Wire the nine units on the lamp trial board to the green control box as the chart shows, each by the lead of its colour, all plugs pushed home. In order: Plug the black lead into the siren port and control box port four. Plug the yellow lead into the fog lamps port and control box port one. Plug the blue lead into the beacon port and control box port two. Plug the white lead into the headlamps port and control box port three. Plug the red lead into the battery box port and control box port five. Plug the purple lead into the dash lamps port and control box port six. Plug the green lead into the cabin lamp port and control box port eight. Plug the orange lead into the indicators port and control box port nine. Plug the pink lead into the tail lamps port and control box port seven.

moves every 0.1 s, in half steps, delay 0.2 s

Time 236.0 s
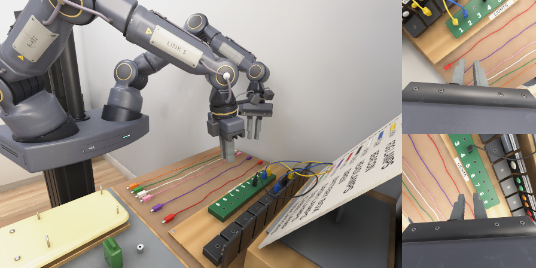C520 R523564377516598507541500409016e443474359 L553564423501598482400500493016e496470476

R438498495487488526500 L492500534529526498500
R438502495485488527500 L490502535529524498500
R437506498485490527500 L489504538529524495500
R437508498484490525500 L491506537528526493500
R436510496484488525500 L491508537528526493500
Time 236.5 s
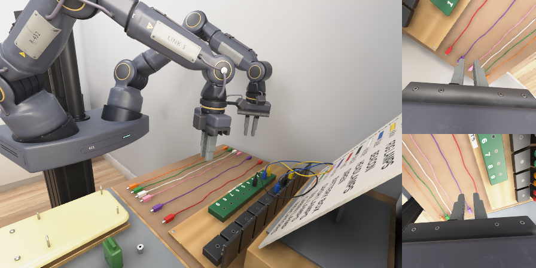C520 R508564376493600496550500414016e442471363 L551564432501600508401500515016e495469470

R436512496484488525500 L489512538529524491500
R436516496483488523500 L489516538529524491500
R436518496483488523500 L488516536526524490500
R435522497483488523500 L488520536525524488500
R436524496483490523500 L489524538526524485500
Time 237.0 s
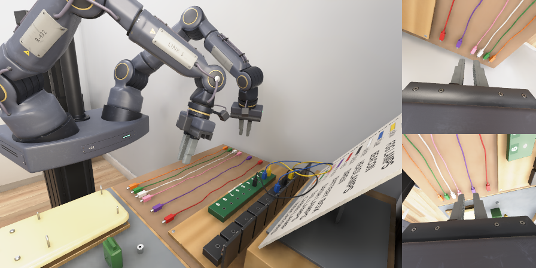C520 R492567375473594480559500419016e443470368 L550567442513594532407500538016e493467465

R436528496482490521500 L489528538526526485500
R435534497480488522500 L489532538526526485500
R436540496480488522500 L489538538524524485500
R437548498479488521500 L488546536523524483500
R445556496482490517500 L488554532519522485500
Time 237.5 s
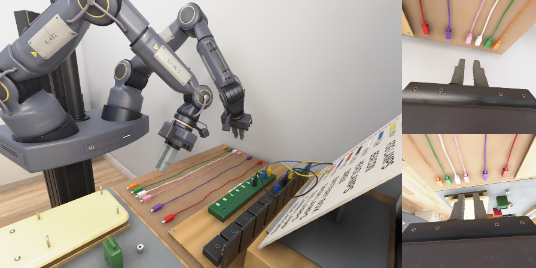C520 R475575375458582462567500426016e446472375 L547575452533582547418500558016e491466459

R456558499486492512500 L491556525516516487500
R472550499491496509500 L495550516509510491500
R486536499 L497536506504506495500e515532482
R495518498 L496516502
hold
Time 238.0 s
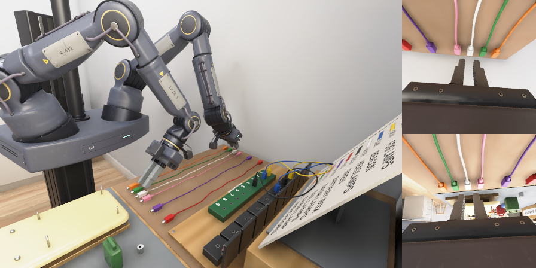C520 R465589374451571449572500431016e453482383 L546589459549571551428500569016e493473447

L497498499
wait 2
R498502501 L497500499
R498504501 L497504499
R498508501 L498508501
R499510498 L498508501
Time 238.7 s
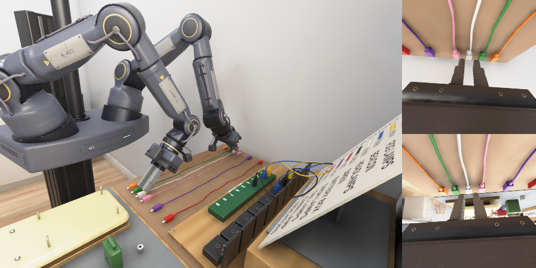C520 R464591374451571449572500431016e454484383 L546590459549571551428500569016e494476447

R497512499 L498510501
R497512499 L499510498
R498510501 L499510498
R499510498 L497508499
R497508499 L498506501
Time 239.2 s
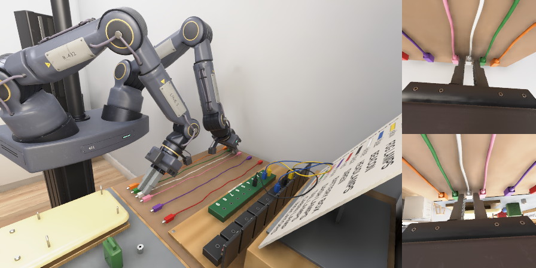C520 R464594374451571449572500431016e455486383 L546593459549571551428500569016e495478446

L498502501
hold
R497500499500500500484 L497500499500500500484
hold
hold
hold
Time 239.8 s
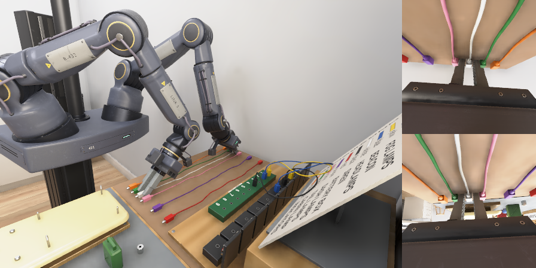C520 R464595374451571449572500431016e455487384 L546594459549571551428500569016e496479445

hold
hold
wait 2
R500486500 L497486499500498500500
R503468501501502497500 L499468498498496501500
R509442504506508494500 L502440495493490504500
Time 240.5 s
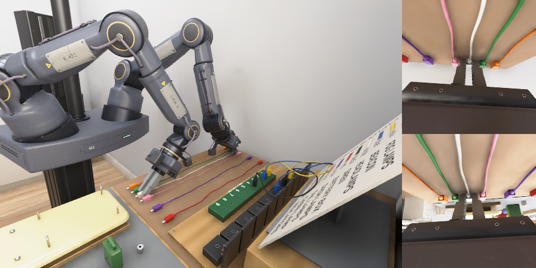C520 R464595374451571449572500431011e455487384 L546594459549571551428500569011e496479445

R517424506509514491500 L504424491490484508500
R528414510511520487500 L507414484488476511500
R535412510515524485500 L509412479483472514500
R540416510515526482500 L511414474480470513500
R542424509514524481500 L511424471479470512500
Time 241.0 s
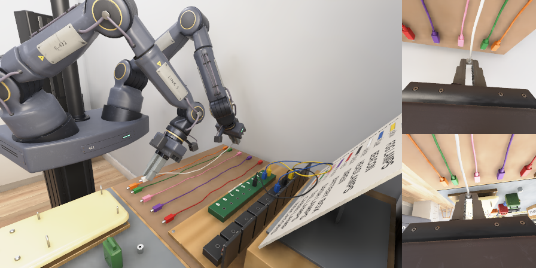C520 R468580376452576457565499424011e449476379 L547580457539576552421500561011e492469454

R544432510513524479500 L512430468478468510500
R544436510512526477500 L511436466476468511500
R543442508512526477500 L513442465475470509500
R545446507512524475500 L515446464474470507500
R549450505512524475500 L518450463473470506500
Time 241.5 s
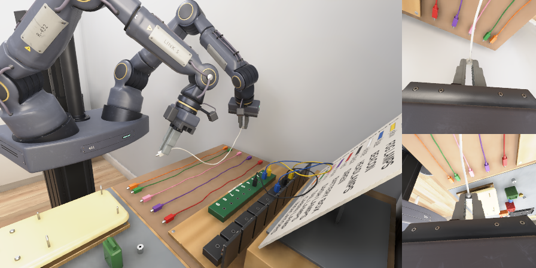C520 R480560378459589478547500411011e441466372 L550560449517589543407500536011e489463463

R547456506509524475500 L520454462473472506500
R548460503508524473500 L524458464474472503500
R549460505508524473500 L524462464473470501500
R549464502506524474500 L525466463473472501500
R552466503505524472500 L529466461472472499500
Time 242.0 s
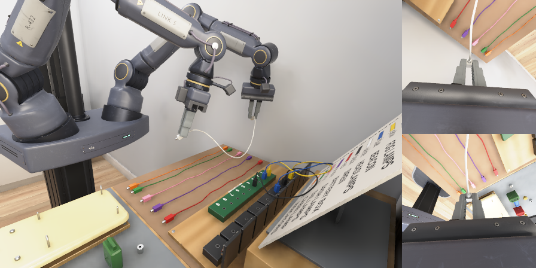C520 R493548380478597494526500403011e435460369 L556548440503597523401500511011e491465466

R554470502504522470500 L530468463471472498500
R554470502502522471500 L532472462470472496500
R554472502502522471500 L533474461472472495500
R554476502500522470500 L535474460473472492500
R557476500500524470500 L537476459472472490500
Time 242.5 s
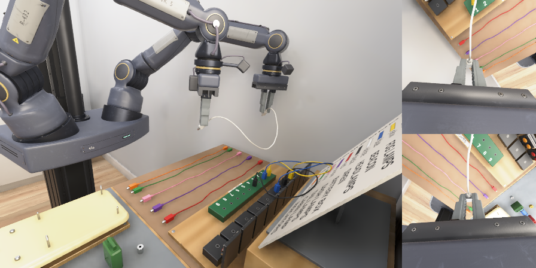C520 R507540381501600500505500400011e432458368 L564540430500600498401500485011e494469467

R557478500497524470500 L538478461472472490500
R558480498497522470500 L538480461474472489500
R561482498495522471500 L541480459473472488500
R563484497493522472500 L543484458473474485500
R564486496493522472500 L545486457475474484500
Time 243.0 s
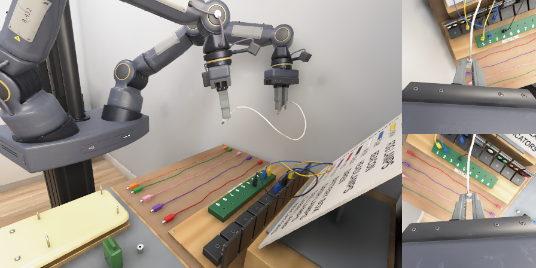C520 R523534381527596496484500401011e432457372 L574534420511596475408500460011e496471468

R566488495492522470500 L548488455475472484500
R571490493491522471500 L553490455476472481500
R580496492489522472500 L560496455478472480500
R586504491487522473500 L567502456479472479500
R593522490487522473500 L574520459479474479500
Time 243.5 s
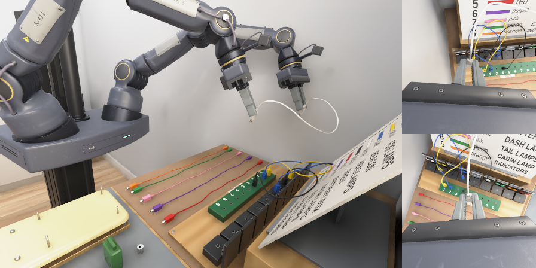C520 R541531380548586482465500406011e437460381 L587531408531586460421500439011e498474466

R588540497489520476500 L570538470482476480500
R548566517490514482500 L534564499487482484500
R506584540494508489500e520544548 L491584521492490490500
R474592549497504495500e506524547 L461592537497496495500
R463600545 L454598537
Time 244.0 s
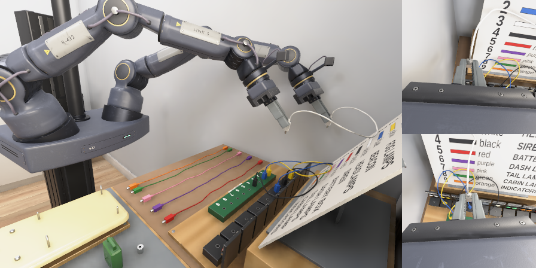C520 R562540379559573465449500414011e450478394 L603540400553573456436500423011e502483461

R467606532 L461604528
R476606522 L471602518
R484600513 L482598510
R489590509 L489590504
R495566503 L492566502
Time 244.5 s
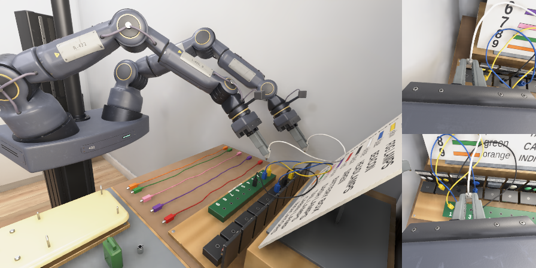C520 R556566389560571463447500415011e452486407 L595565408555571456437500422011e504484469

R496548502 L494546501
R497520499 L496520502
L497506499
R496498500
hold
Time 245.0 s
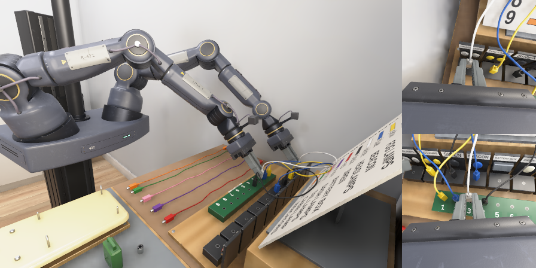C520 R555582391560571463447500415011e454496411 L593582409555571456437500422011e508494470

R497500499 L497498499
R497502499 L497502499
R496504497 L497504499
R496508497 L497506499
R496510497 L497508499
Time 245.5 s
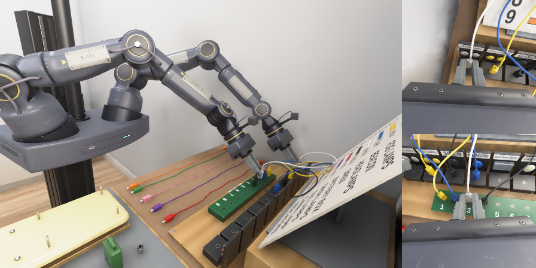C520 R555582391560571463447500415011e454496411 L593582409555571456437500422011e508494470

R497512499 L497512499
R496518500 L497516499
R496524500500500500500 L497524499500500500500
R497530499 L497528499
R497528499 L497528499
